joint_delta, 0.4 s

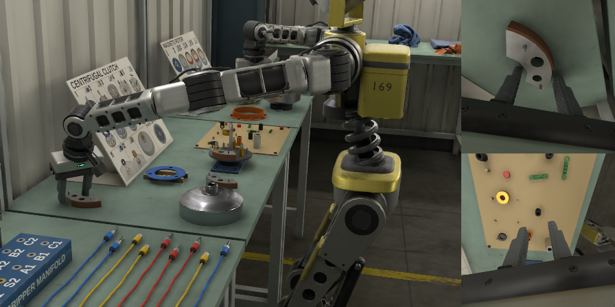R joints 78 73 -72 128 -89 97 -56, 339 -280 138, 0 0 -100, -94 -35 0, 31. L joints 83 41 -107 42 -62 58 -47, 614 382 14, 26 -22 -94, 64 77 0, 48. Torso joints 428. Base. Camera -89 1574 560, 25 -92 -31, -96 -27 3

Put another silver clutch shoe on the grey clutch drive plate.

L497499501498501499497460 B500500500
